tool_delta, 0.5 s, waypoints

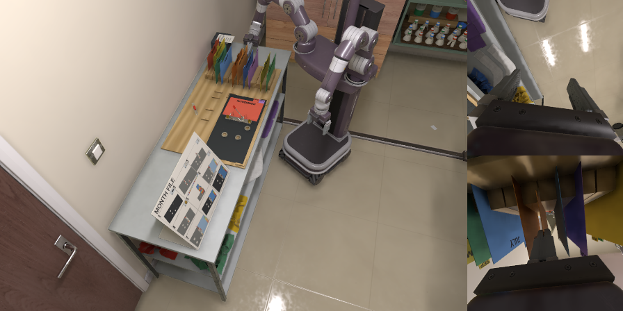R -1 1361 1759, -31 35 -88, 95 3 -32, 0. L 350 1368 1144, 0 100 0, 65 0 -76, 94. Base. Camera 1482, -5 81 58, 100 6 0

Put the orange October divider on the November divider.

R385481501508488515499 L500500500500500500500 B500500500
